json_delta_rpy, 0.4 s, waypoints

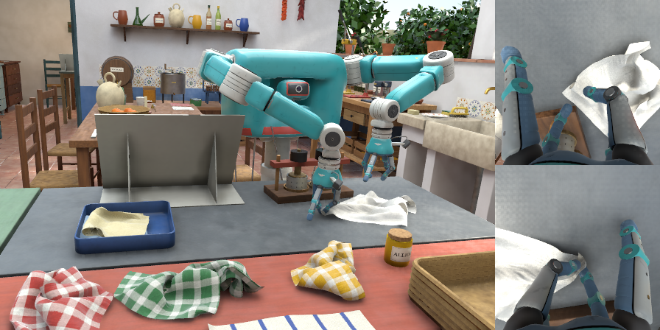R 493 -57 20, -1 -1 -100, -84 -55 1, 0, tips 0 -3 121, 80 0 120, 0 6 125, -81 0 119. L 388 185 76, 0 1 -100, 83 55 1, 28, tips 0 20 123, 93 0 112, 0 -21 123, -92 0 112. Base. Camera 1489 -644 452, -91 32 -26, 32 95 4

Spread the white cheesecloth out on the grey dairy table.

{"right": {"position": {"x": 10.6, "y": -11.9, "z": 9.4}, "thumb": {"thumb_x": 0.0, "thumb_y": 24.4, "thumb_z": -21.0}, "index": {"index_x": -1.2, "index_y": 0.0, "index_z": 0.1}, "middle": {"middle_x": 0.0, "middle_y": -41.6, "middle_z": -44.5}, "ring": {"ring_x": 5.7, "ring_y": 0.0, "ring_z": 2.3}}, "left": {"position": {"x": -0.1, "y": 0.0, "z": 0.1}, "thumb": {"thumb_x": 0.0, "thumb_y": 0.6, "thumb_z": 0.7}, "index": {"index_x": 3.4, "index_y": 0.0, "index_z": -3.6}, "middle": {"middle_x": 0.0, "middle_y": 0.1, "middle_z": 0.0}, "ring": {"ring_x": -3.9, "ring_y": 0.0, "ring_z": -3.7}}}
